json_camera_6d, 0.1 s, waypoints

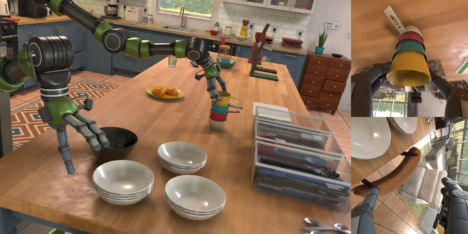R -202 86 695, 50 86 -14, 63 -46 -63, 126, tips 0 -75 146, 12 74 147, -12 74 147. L 200 -92 1375, 36 93 6, 53 -26 81, 70, tips 0 44 145, 12 -42 147, -12 -43 146. Camera 1471, 13 -92 -37
{"right": {"position": [-0.202, 0.086, 0.695], "rotation": [0.601, -0.227, 0.767, 0.625, -0.464, -0.627], "gripper": 0.126, "thumb": [0.000, -0.075, 0.146], "index": [0.012, 0.074, 0.147], "middle": [-0.012, 0.074, 0.147]}, "left": {"position": [0.200, -0.092, 1.375], "rotation": [-0.768, 0.260, 0.586, 0.529, -0.258, 0.808], "gripper": 0.070, "thumb": [0.000, 0.044, 0.145], "index": [0.012, -0.042, 0.147], "middle": [-0.012, -0.043, 0.146]}}

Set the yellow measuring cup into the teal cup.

{"right": {"position": [-0.203, 0.086, 0.694], "rotation": [0.601, -0.227, 0.767, 0.625, -0.464, -0.627], "gripper": 0.126, "thumb": [0.000, -0.075, 0.146], "index": [0.012, 0.074, 0.147], "middle": [-0.012, 0.074, 0.147]}, "left": {"position": [0.199, -0.089, 1.376], "rotation": [-0.766, 0.267, 0.585, 0.528, -0.256, 0.809], "gripper": 0.056, "thumb": [0.000, 0.039, 0.146], "index": [0.012, -0.038, 0.147], "middle": [-0.012, -0.040, 0.146]}}
